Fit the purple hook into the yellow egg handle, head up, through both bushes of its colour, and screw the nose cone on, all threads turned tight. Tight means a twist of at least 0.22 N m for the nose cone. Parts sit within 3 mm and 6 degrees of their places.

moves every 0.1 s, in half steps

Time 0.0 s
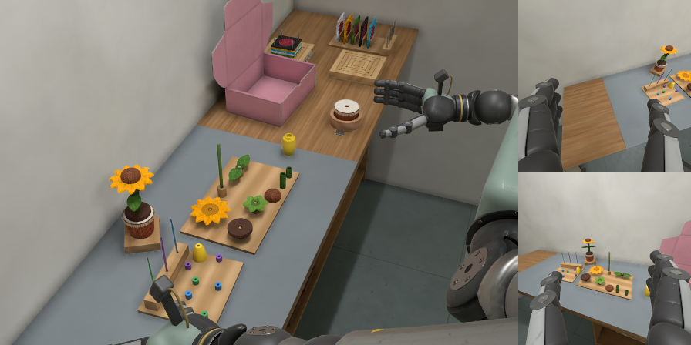C540 R563690529400507506505493600126t500425645i523574647m500574647r477574647e673719472 L456661362428550548562517576126t500576645i523426647m500426647r477426647e569583305

R503500500 L503498500
B503495496
B510484485
B518472473
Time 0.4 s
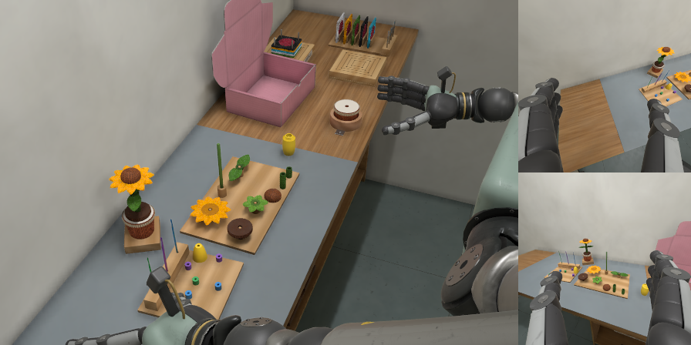C540 R566689533401507509508492599126t500425645i523574647m500574647r477574647e674719474 L454662369429550550565516575126t500576645i523426647m500426647r477426647e567583309

B522465467
B521468470
B514479480
hold
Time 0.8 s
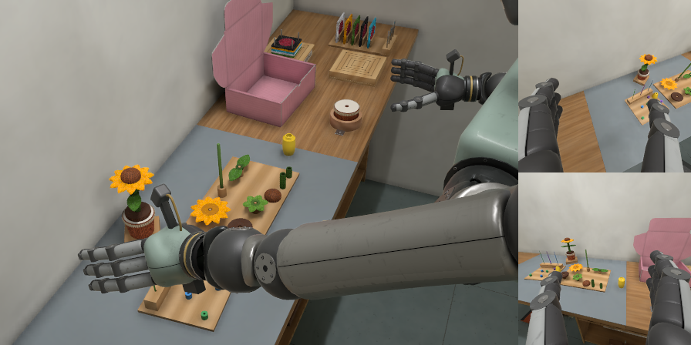C540 R575691556402507516516494599126t500425645i523574647m500574647r477574647e678719484 L451661401433551554570518569126t500576645i523426647m500426647r477426647e557583329

hold
hold
hold
hold
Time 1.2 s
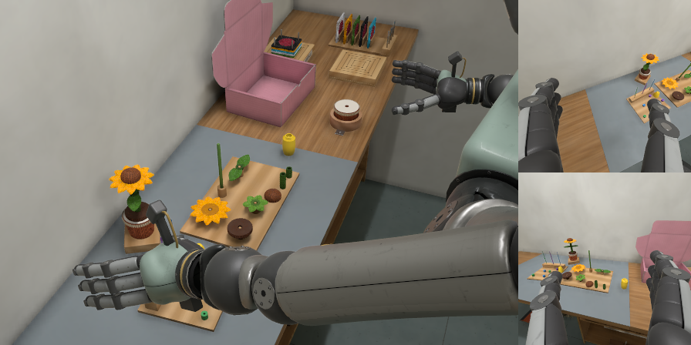C540 R575689550402507516515492599126t500425645i523574647m500574647r477574647e678719483 L451661395433550555570517570126t500576645i523426647m500426647r477426647e557583328

hold
L503498506
hold
hold
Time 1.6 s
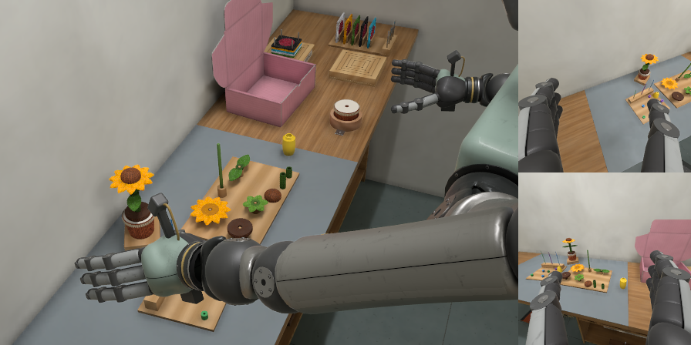C540 R575690552402507516515493599126t500425645i523574647m500574647r477574647e678719484 L451661397433550555570517569126t500576645i523426647m500426647r477426647e557583329

hold
Li500499500r500499500
Li500492496r500492496
Li500483492r500483492
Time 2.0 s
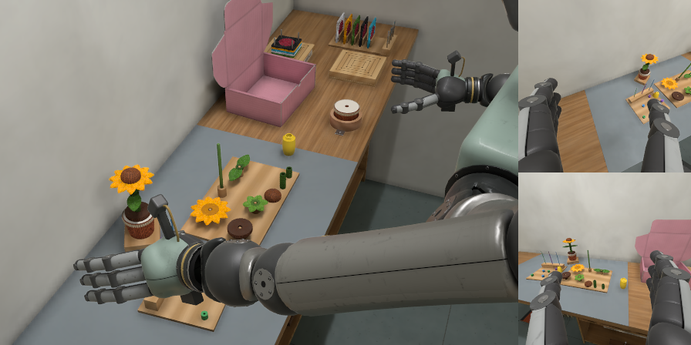C540 R575690552402507516515493599126t500425645i523574647m500574647r477574647e678719483 L451661396433550555570517569126t500576645i523422645m500426647r477422645e557583328

Li500481489r500481489
hold
Li500491493r500491493
hold
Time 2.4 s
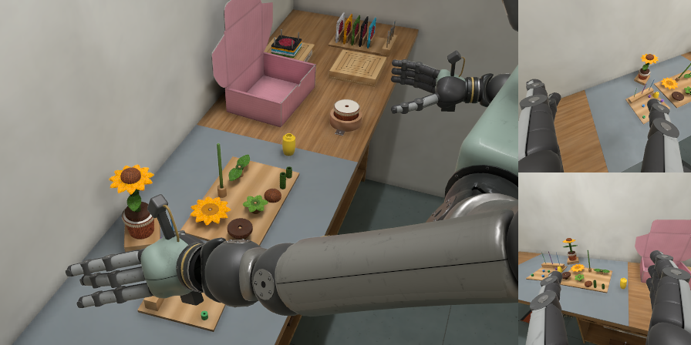C540 R575690552402507516515493599126t500425645i523574647m500574647r477574647e678719483 L451661396433550555570517569126t500576645i523407637m500426647r477407637e557583328

hold
Li500494495r500494495
Ri500502499r500502499
Ri500509496r500509496
Ri500514493r500514493
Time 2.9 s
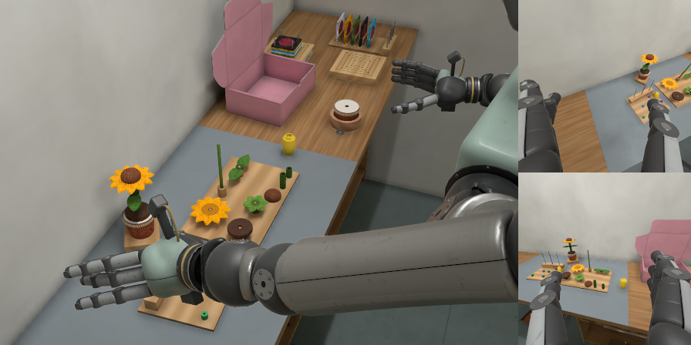C540 R575690552402507516515493599126t500425645i523576646m500574647r477576646e678719483 L451661396433550555570517569126t500576645i523404635m500426647r477404635e557583328

Ri500522487r500522487 Li500496497r500496497
Ri500516490r500516490
Ri500513491r500513491 Li500496497r500496497
Ri500508494r500508494 Li500496496r500496496
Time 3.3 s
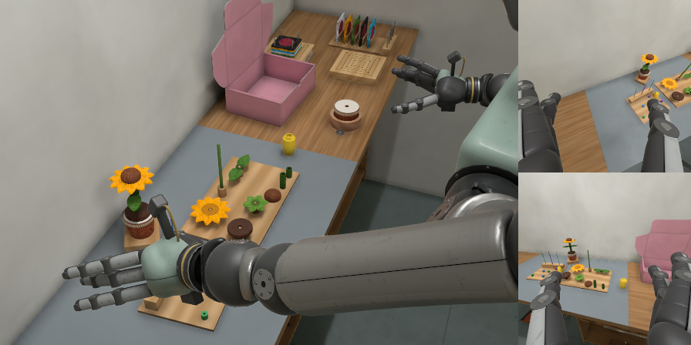C540 R575690552402507516515493599126t500424645i523596634m500574647r477596634e678719483 L451661396433550555570517569126t500576645i523400632m500426647r477400632e557583328

Ri500507495r500507495
Li500497497r500497497
Le502510490
Le505530470
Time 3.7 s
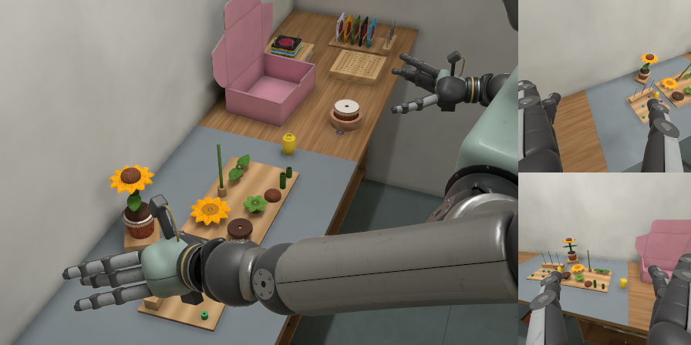C540 R575690552402507516515493599126t500424645i523602630m500574647r477602630e678719483 L451661396433550555570517569126t500576645i523401632m500426647r477401632e557584328

L501498499e507546458
Li500496496r500496496e506552454
Le504554458
Le501556460
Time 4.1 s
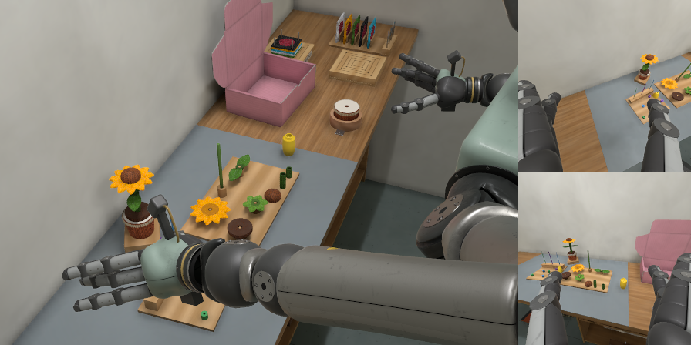C540 R575690552402507516515493599126t500424645i523602630m500574647r477602630e678719483 L451661396433550555570517569126t500576645i523400632m500426647r477400632e558595318

Le500554465
Le497556467
L501498499e495558469
Le493560471
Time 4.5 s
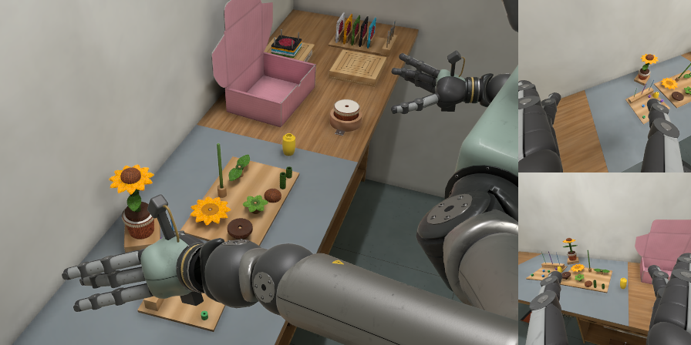C540 R575690552402507516515493599126t500424645i523602630m500574647r477602630e678719484 L451661396433550555570517569126t500576645i523400632m500426647r477400632e558607311

Le491558476
Le489556480
Le488556481
L500498500e488554484
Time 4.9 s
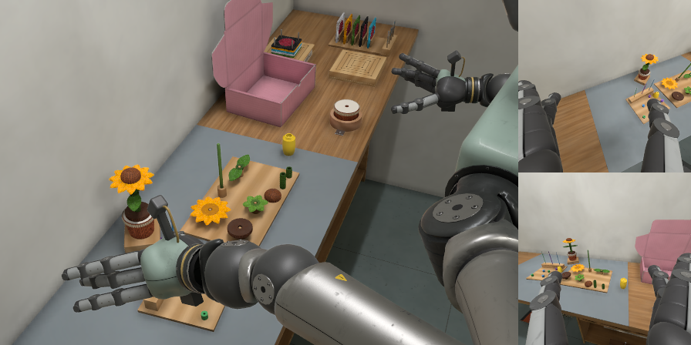C540 R575690552402507516515493599126t500424645i523602630m500574647r477602630e678719483 L451661396434550555570516569126t500576645i523400632m500426647r477400632e556620306

Le485556487
Le485554490
L503498500499498501500e485550492
L501498499e483552494
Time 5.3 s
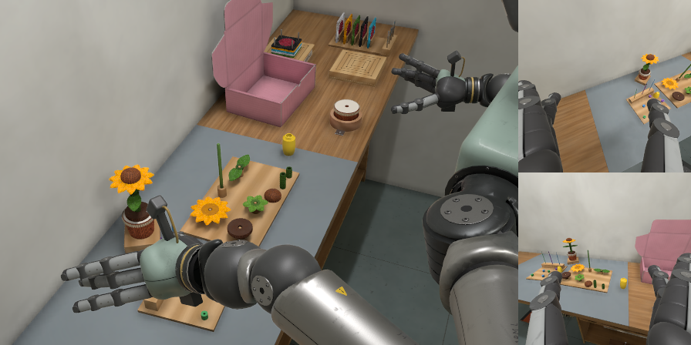C540 R575690552402507516515493599126t500424645i523602630m500574647r477602630e678719484 L451661396433550555570517570126t500576645i523400632m500426647r477400632e553631304

R501500501t500502500m500498500 L501498504t500498500i500497497m500502500r500497497e480544496
R497506506497496497500t500505500m500495500 L501502513501498499500t500495500m500506500e477526502
R493512510495494494500t500509500m500492500 L499506525500496497500t500491500m500509500e466506507
R485520519492490491500t500510500m500490500 L495508551500494497500t500490500i500497497m500510500r500497497
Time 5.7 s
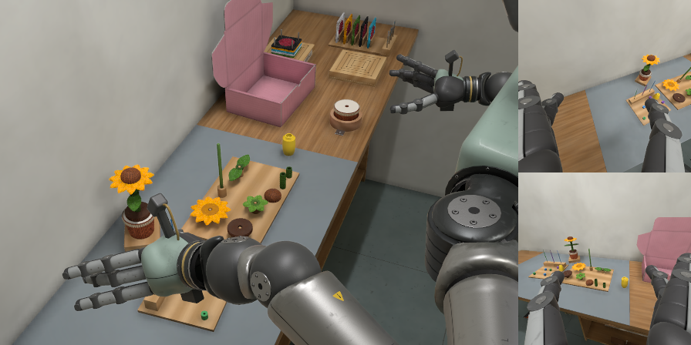C540 R574691552401510513513494599121t500429645i523602630m500569647r477602630e679719487 L451662399433551554569516571121t500571645i523401632m500432647r477401632e548638304

R476528525492488488500t500510500m500489500 L493514572499492496500t500490500m500510500
R471538530493490490500t500509500m500489500 L493520586500488494500t500491500m500511500
R468544530495492494500t500507499m500489499 L491524593499486493500t500493500m500511500
R466546529t500506499m500489499 L491524593500484492500t500494500m500511500
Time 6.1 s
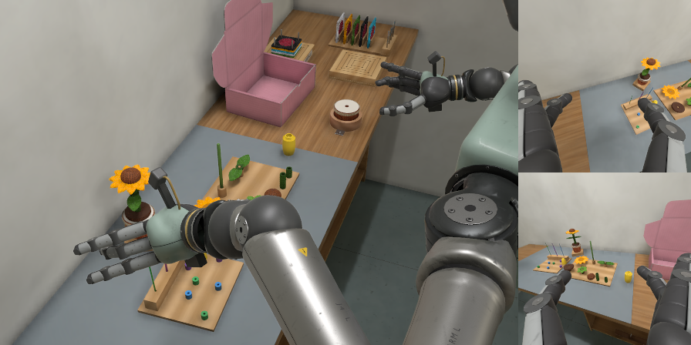C540 R568699558401516505505499600097t500440646i523602630m500555647r477602630e678718500 L449666416431554548564514576098t500560646i523401633m500445647r477401633e524639313

R469542529t500506500m500489500 L494524585500482492500t500494499m500511500
R475536523t500507500m500489500 L498522571500484492500t500493499m500511500
R481528518t500508500m500489500 L501518557500486494500t500492499m500511500
R485524514t500509500m500495500e494504505 L503514547500486494500t500492500m500512500e432498580
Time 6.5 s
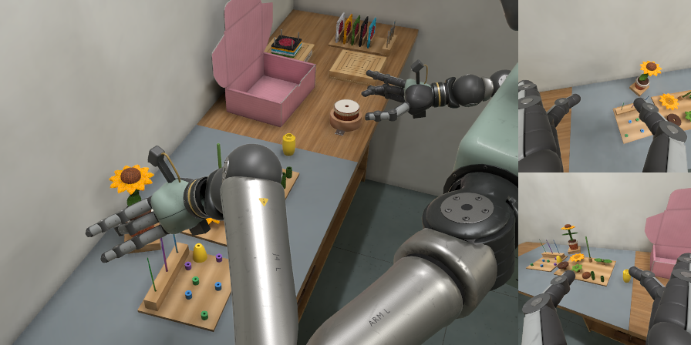C540 R561707563402517504504499600078t500447645i523602630m500542646r477602630e673720503 L447672432429558540555510583078t500553645i523401633m500457647r477401633e499646332

R485522514t500509500m500495500e484506509 L506514544500488494500t500491500m500512500e448468570
R487520515t500509499m500496500 L504512540500488494500t500491500m500512500e463446560
R487518512t500509499 L503514533499488493500t500491500m500512500e473438553
R488516511t500509500 L503512530499488493500t500491500m500507500e477442552
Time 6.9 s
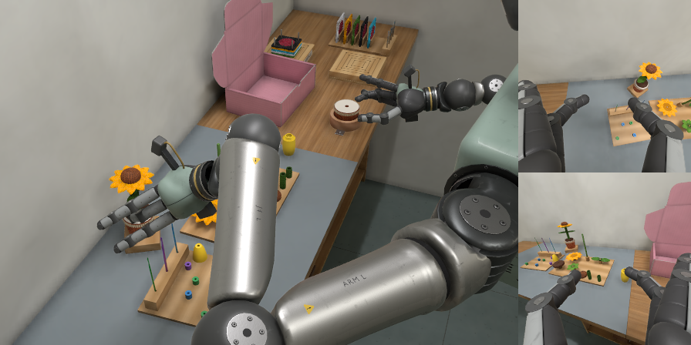C540 R558712566402517504504499600064t500456645i523602630m500537646r477602630e670721505 L448675441428561534548508588055t500544645i523401633m500471647r477401633e491636345

R488518511t500503500i500500499m500490499r500500499 L503514530500488494500t500491500m500506500e480446557
R480528516i500501499m500499500r500501499 L504524545500482489500t500489500m500504500e477424587
R472538523t500502500 L505532561499474484500t500488500e477408622
R468544530 L506536568499468484500t500488500e484414644
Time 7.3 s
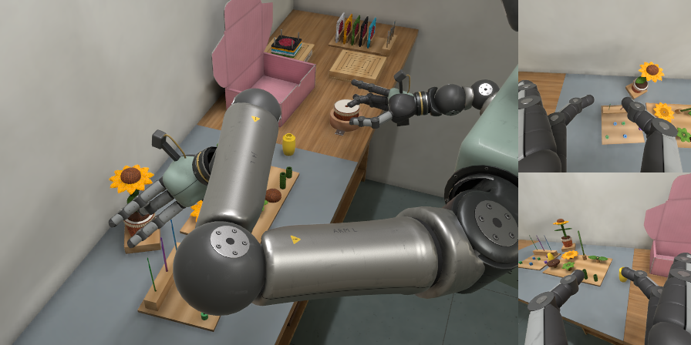C540 R553718570402517504504499600056t500460645i523600632m500534646r477600632e666722508 L448680450429567524536505593039t500533645i523401633m500477647r477401633e486620363

R468546533i500504497r500504497 L509540568499468484500t500497499m500505498e495434644
R469544529t500502500 L513542561499468482500t500490497i500498499m500517494r500498499e505450635
R468542524i500502498r500502498 L514544556499468482500t500498500i500496496m500499500r500496496e514460629
R468542524 L514544550501468483500t500498500m500499501e521472620
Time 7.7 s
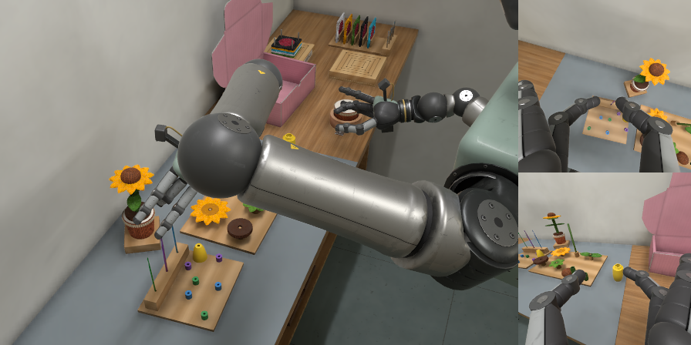C540 R546728577401517504504499600056t500462645i523603629m500536646r477603629e660723513 L450689463434575506512503599020t500525644i523400632m500487644r477400632e486608393

R467544526 L514548550501468483500t500499501i500497497m500491503r500497497e526482616
R465544527 L517550547501468483500e529492610
R465542527 L518550543499470484500e526506599
R465542524 L518552537499470484500e525518589
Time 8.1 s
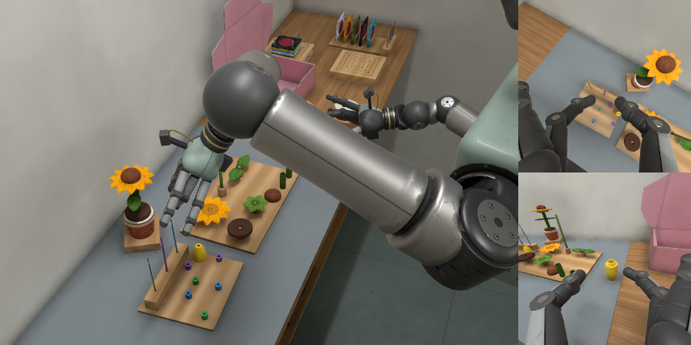C540 R538738583401517504504499600056t500462645i523603629m500536646r477603629e652724519 L453700474444582491488503599028t500524645i523398629m500479647r477398629e492606416

R464538520 L520554533501468483500e523528583
R466532513 L520554530501468483500e517540574
R469526507 L523558528499468482500e520544571
R477518502 L525560524500474486500e519544562
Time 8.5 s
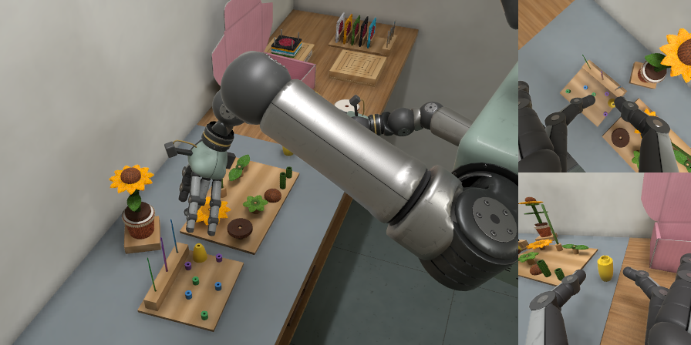C540 R530746587402517504504499600056t500462645i523603629m500536646r477603629e645723523 L458713481458588479465506593028t500524645i523398629m500478647r477398629e497613433

R486508500 L526560519502482490500e512548549
R493500496 L529562514500490494500
R497498497 L532564511
L535566508
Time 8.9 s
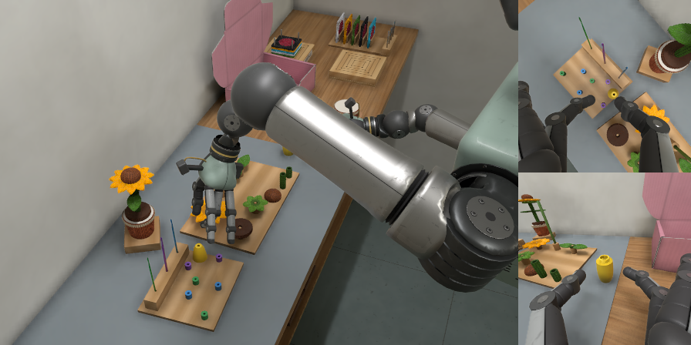C540 R528748587402517505505499600056t500462645i523603629m500536646r477603629e643724524 L464727485465590475457508590028t500524645i523398629m500478647r477398629e499623441

L535568505
L531566504
L524564502
L518556499
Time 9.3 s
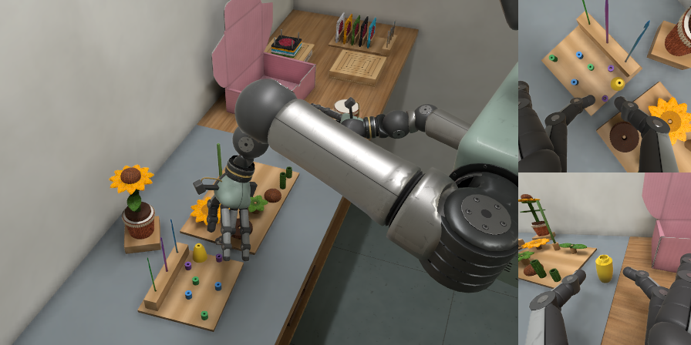C540 R528748587402517505505499600056t500462645i523603629m500536646r477603629e643723524 L470742487465590475457508590028t500524645i523398629m500478647r477398629e500633445

L510544499
L503530497
L500520497
hold
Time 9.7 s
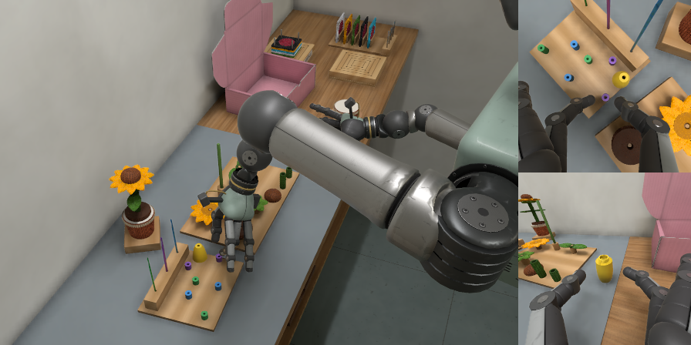C540 R528748587402517505505499600056t500462645i523603629m500536646r477603629e643723524 L471749487465590475457508590028t500524645i523398629m500478647r477398629e501638447

hold
hold
hold
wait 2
R502494496 L502498496
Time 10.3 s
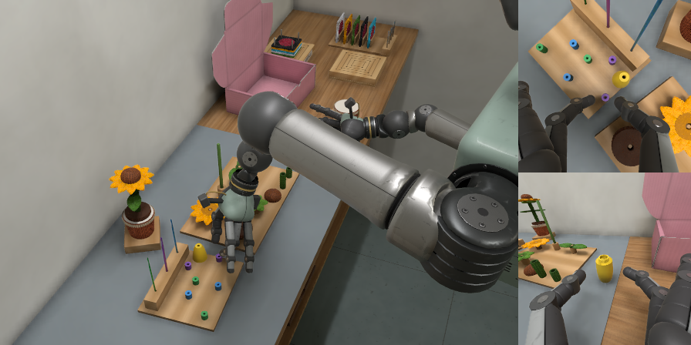C540 R528748587402517505505499600056t500462645i523603629m500536646r477603629e643723524 L471749487464590475457508590028t500524645i523398629m500478647r477398629e501638447

hold
L502498496
hold
hold
R494502497 L500504497
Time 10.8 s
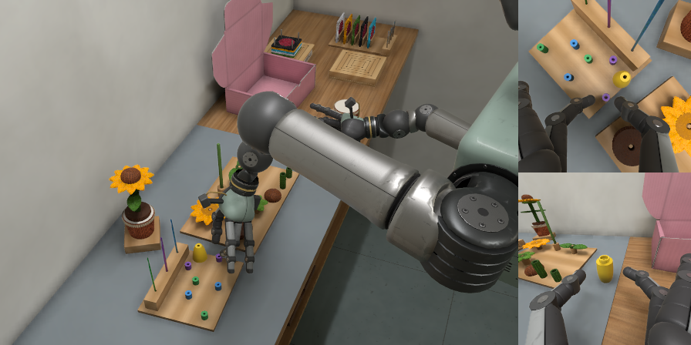C540 R528748587402517505505499600056t500462645i523603629m500536646r477603629e644724523 L472749487464590475457508590028t500524645i523398629m500478647r477398629e500638447

R487508498 L499512499
R479516498 L497526497
R472522499 L499536499t500499500m500502500
R466522499 L500530497t500495500m500505500
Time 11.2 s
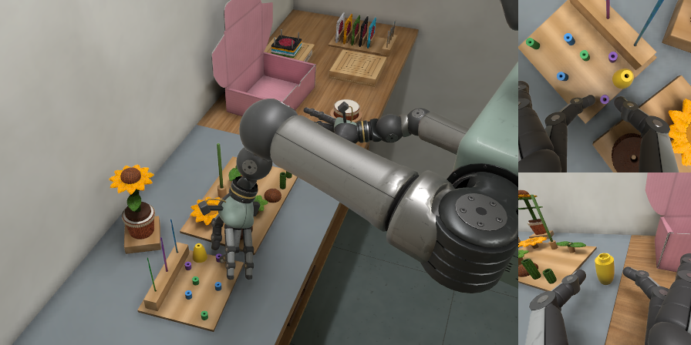C540 R523752587402517505504499600056t500462645i523603629m500536646r477603629e640723525 L471756487465590475457508590027t500524645i523398629m500479647r477398629e501642448

R466518499t500502500m500499500 L500518497
R470512498t500505500m500495500 L500506497m500505500
R473506498 L502502496t500495500m500505500
R482502498t500505500m500495500 Lm500505500
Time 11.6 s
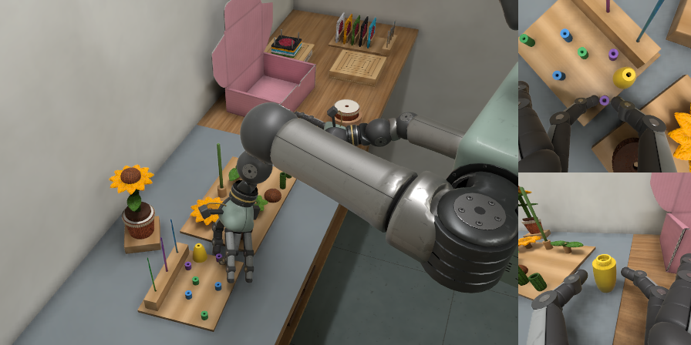C540 R517755587402517504504499600048t500466645i523603629m500532646r477603629e634723526 L471757487464590475457508590016t500518645i523398629m500485647r477398629e501644448

R487500498t500505500m500495500 Lt500496500m500505500
Rt500505500m500495500 Lt500496500m500505500
Rt500505500m500495500 Lt500501500m500503500
Rt500505500m500495500 Lt500496499i500501501m500507497r500501501
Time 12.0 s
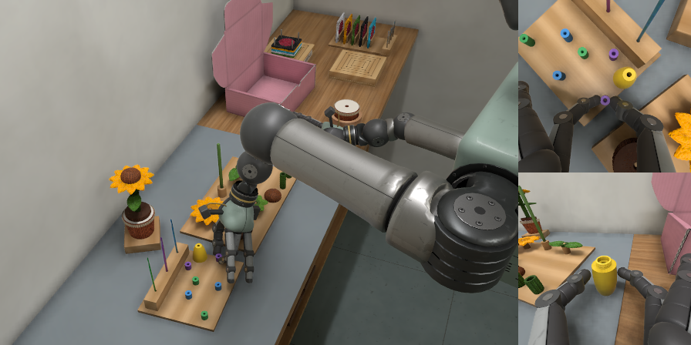C540 R516755587402517505505499600038t500471645i523603629m500526646r477603629e632723527 L471757487464590475457508590012t500517645i523398629m500487647r477398629e501644448

Rt500505500m500495500 Lt500492497i500505504m500513494r500505504
Rt500505500m500495500 Lt500488495i500506505m500517492r500506505
Rt500505500m500495500 Li500506505m500515493r500506505
R500494497t500504499i500499501m500494498r500499501 Lt500488495i500506505m500517492r500506505
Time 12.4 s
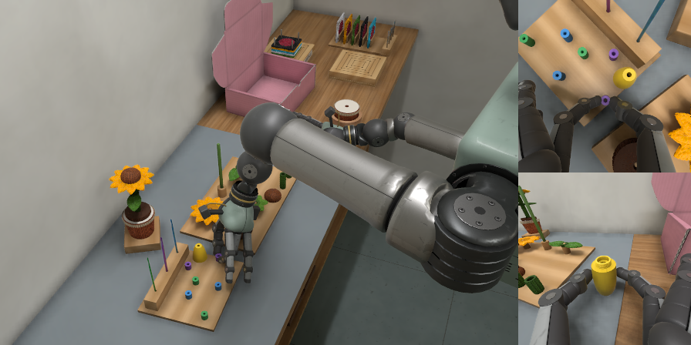C540 R516755587402517505505499600032t500474645i523603629m500524647r477603629e632723527 L471757487464590475457508590008t500515644i523403634m500489646r477403634e501644448

R500490497t500508497i500494505m500486495r500494505 Li500506505r500506505
R499480493t500512495m500480492 Li500507505m500518492r500507505
R500470486t500512496i500494505m500481493r500494505 Li500507504r500507504
R500462470t500513496i500494505m500480493r500494505 Lt500488495i500507504r500507504
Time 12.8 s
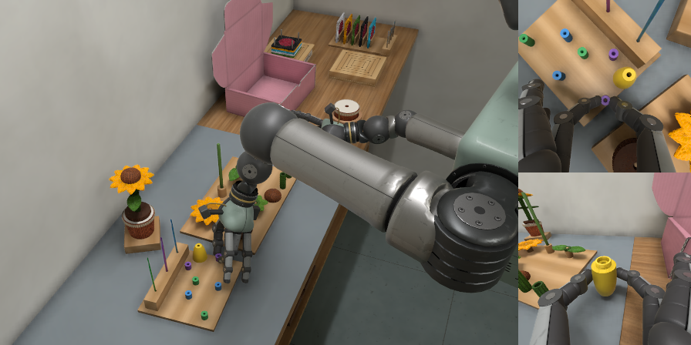C540 R515750586402517505505499600029t500476644i523597634m500522646r477597634e633723525 L471757487464590475457508590008t500515644i523412640m500489646r477412640e501644448

R496454452500498500500i500494505r500494505 Li500507504r500507504
R493452430500496500500i500493505r500493505 Li500507504r500507504
R492452415500496500500i500494504r500494504 Li500507504r500507504
R492456403500496500500
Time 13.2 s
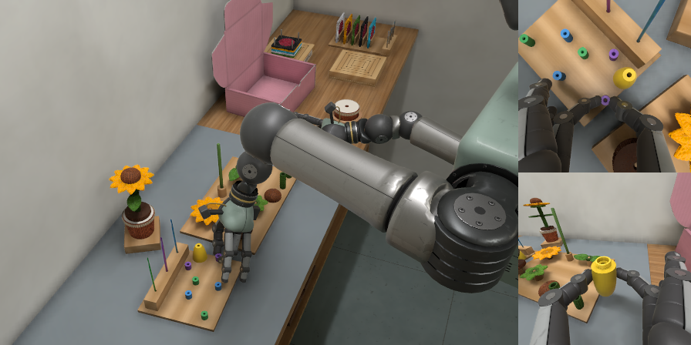C540 R514741570402518503502499600029t500476644i523589640m500522646r477589640e637727516 L471757487464590475457508590008t500515644i523419644m500489646r477419644e501644448

R491458399499494501500i500496503r500496503
R489466398499494501500i500495503r500495503
R489472398501494501500i500497502r500497502
R490478395i500500499r500500499
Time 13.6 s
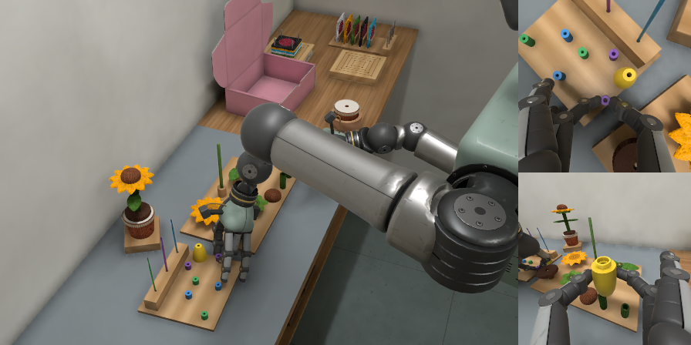C540 R512734548401517499499499600029t500476644i523585642m500522646r477585642e640731503 L471757487464590475457508590008t500515644i523421645m500489646r477421645e501644448

R490484395500496500500i500500499r500500499
R490492392500494500500i500499500r500499500 L501494499
R491498394500494500500i500495503r500495503 L501486499
R490506392500494500500i500494503r500494503 L506476497
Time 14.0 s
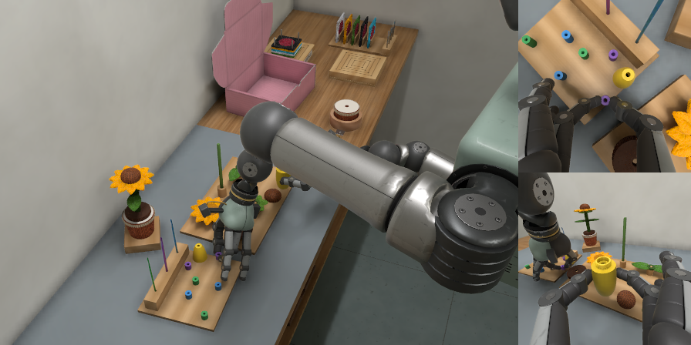C540 R510733525402518495495500600029t500476644i523583643m500522646r477583643e643732489 L471756487464590475457508590008t500515644i523421645m500489646r477421645e501644448

R490512392501494501500 L514464492
R491518396501494501500 L530456486
R491524396500496500500i500498501r500498501 L549450482500502500500
R491530399500496500500 L566450477500504500500
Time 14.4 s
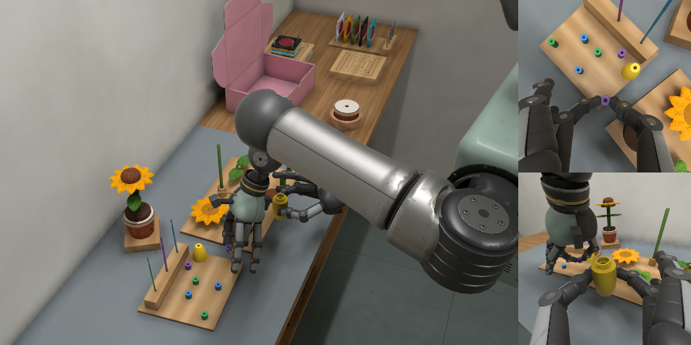C540 R507738503402517492492499600029t500476644i523579645m500522646r477579645e644731475 L479746484464590476458507591008t500515644i523421645m500489646r477421645e500636446

R491538399500494500500 L582452473500506500500e502448490
R491542405 L587456471500506500500e511444498
R493544411500496500500 L585462470500504500500e524442508
R494544423 L574474474499502499500e526456514
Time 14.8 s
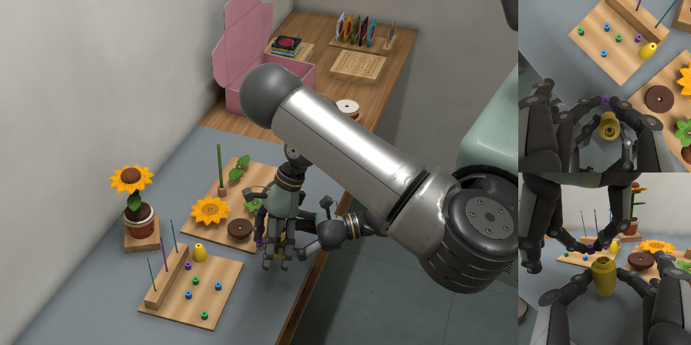C540 R505747483402517488488499599029t500476644i523578645m500522646r477578645e646728463 L497738478463590478462507592008t500515644i523421645m500489646r477421645e502624445

R495540442500496500500 L556486481499502499500e519476512
R497530462e503502506 L534498487499502499500
R499520482e508506520 L516506493
R500510494e505504517 L506506497
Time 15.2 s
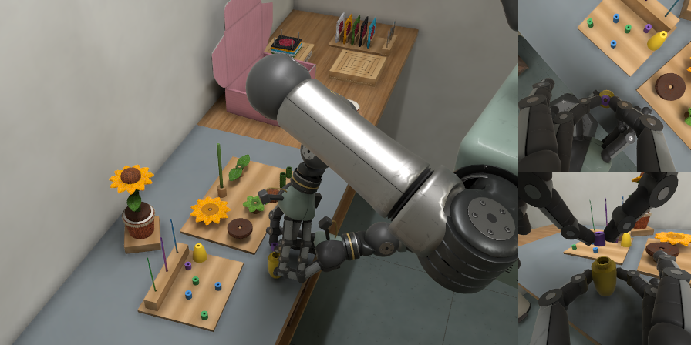C540 R504753476402517487487499599029t500476644i523578645m500522646r477578645e646728462 L503738476463590478463508592008t500515644i523421645m500489646r477421645e504621446

hold
L501500499
hold
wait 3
R501500501 L501498501
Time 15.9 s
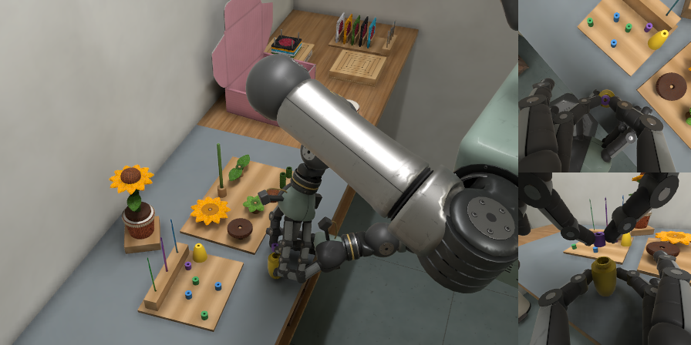C540 R505753476402517487487499599029t500476644i523578645m500522646r477578645e647728463 L503738476463590478463508592008t500515644i523421645m500489646r477421645e504621447

hold
hold
hold
L503504500
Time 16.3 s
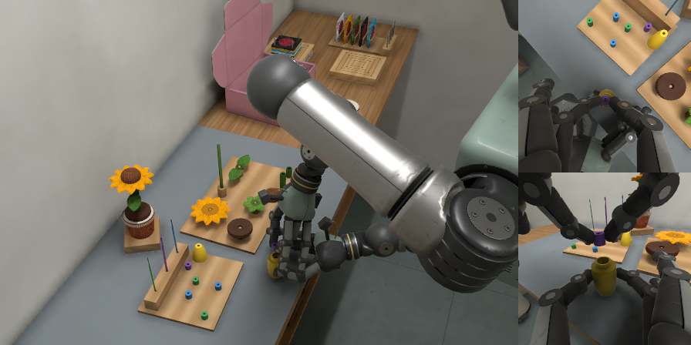C540 R505754476402517487487499599029t500476644i523578645m500522646r477578645e646728463 L503738477463590478463508592008t500515644i523421645m500489646r477421645e504622447

L504512502
L504518502
L504520502
L503520500
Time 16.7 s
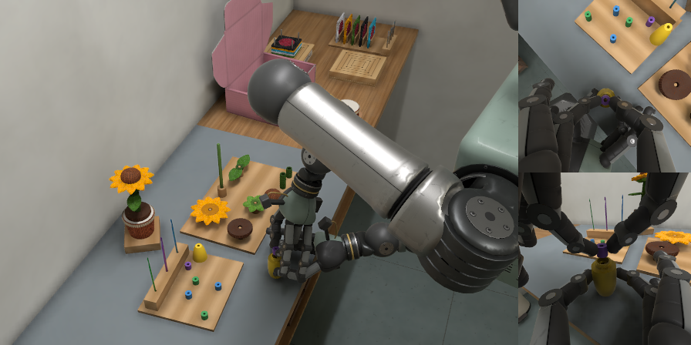C540 R505754477402517487487499599029t500476644i523578645m500522646r477578645e646728463 L504742477463590478463508592008t500515644i523421645m500489646r477421645e505624448

L501516499t500491496m500514494r500501500
L501510499t500497499m500505498r500501500
L501506499t500501500m500499500r500499500
Lr500499500
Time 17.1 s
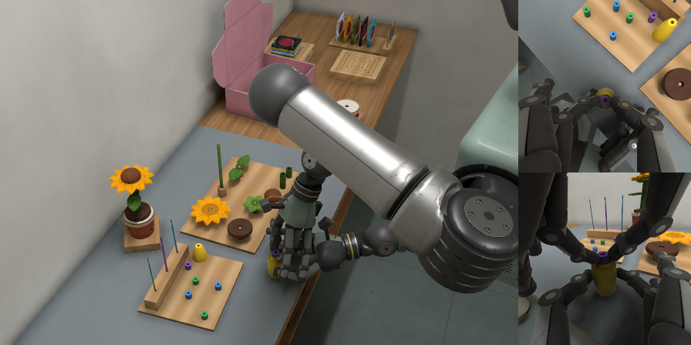C540 R505754476402517487487499599028t500476644i523578645m500522646r477578645e646728463 L504745477463590478463508592011t500516644i523421645m500487647r477421645e505627449

Lt500501500
Lt500501500m500500499
Lt500503500m500498500
Lt500507500i500492496m500493500r500493496
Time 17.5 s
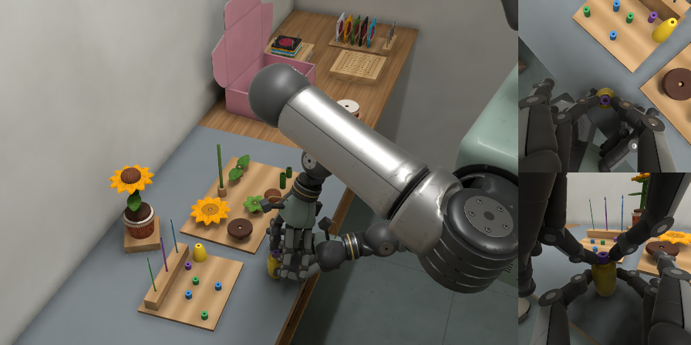C540 R505754476402517487487499599028t500476644i523578645m500522646r477578645e647728463 L504745477463590478463508592014t500518645i523421645m500486646r477420645e505627449

Li500486492m500493500r500487493
Lt500504500i500483489r500486492
L500494497t500501500i500485489m500498500r500488492
L500486497t500499500r500492494
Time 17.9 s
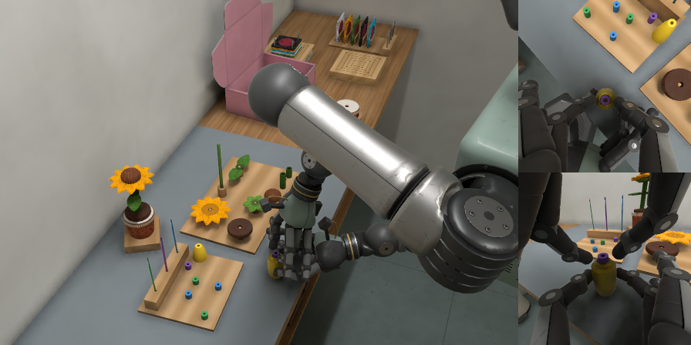C540 R505754476402517487487499599028t500476644i523578645m500522646r477578645e646728463 L504744477463590478463508592025t500523645i523403634m500480646r477405636e505626449

L492476497500498500500i500493494
L477468496500496500500r500496497
R501500499 L455464496501492499500r500496497
R501502499 L434462496503490497500r500495495
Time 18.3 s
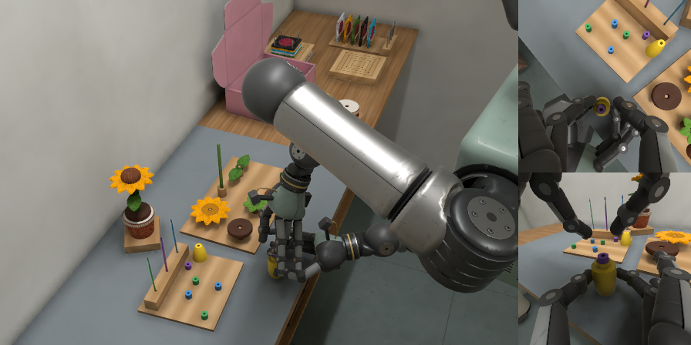C540 R505754476402517487487499599028t500476644i523578645m500522646r477578645e646728463 L496737477465591477459507591024t500522645i523398630m500480646r477401633e503622445

R501504499 L417466493502486496500t500497500m500503500
R501504499 L407470491503484497500i500500501m500505499r500497497
L403472492503484497500t500500501i500499500m500501500r500496497e481488468
R501502499 L403470492501484499500t500501500
